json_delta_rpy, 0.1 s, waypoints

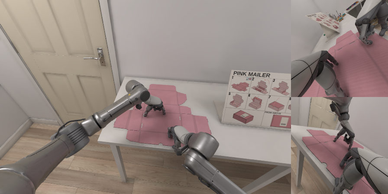R 512 -70 5, 5 21 -98, 93 35 13, 24, tips 15 22 121, 17 78 124, 6 47 80, -11 43 71. L 675 26 15, 2 0 -100, -31 95 -1, 69, tips 9 8 134, 15 -107 135, 7 -47 73, -11 -45 64. Base. Camera 131 11 644, 74 10 -67, 13 -99 0

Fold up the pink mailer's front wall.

{"right": {"position": {"x": 5.8, "y": -1.4, "z": 6.3}, "rotation": {"roll": 0.0, "pitch": 10.1, "yaw": 0.0}, "grip": 0.22, "thumb": {"thumb_x": 0.3, "thumb_y": 1.9, "thumb_z": 1.0}, "middle": {"middle_x": 0.0, "middle_y": 0.1, "middle_z": 0.0}, "ring": {"ring_x": 0.6, "ring_y": 0.3, "ring_z": 0.8}}, "left": {"position": {"x": -1.9, "y": 1.4, "z": -13.8}, "rotation": {"roll": 0.2, "pitch": 1.2, "yaw": 0.4}, "grip": 0.63, "thumb": {"thumb_x": 0.0, "thumb_y": -2.2, "thumb_z": 0.1}, "index": {"index_x": 1.5, "index_y": -0.3, "index_z": 0.8}, "middle": {"middle_x": 0.0, "middle_y": 0.0, "middle_z": 2.9}, "ring": {"ring_x": 0.6, "ring_y": 0.5, "ring_z": 2.5}}, "base": {"forward": 0.3, "left": -0.1, "turn_left": 0.0}}
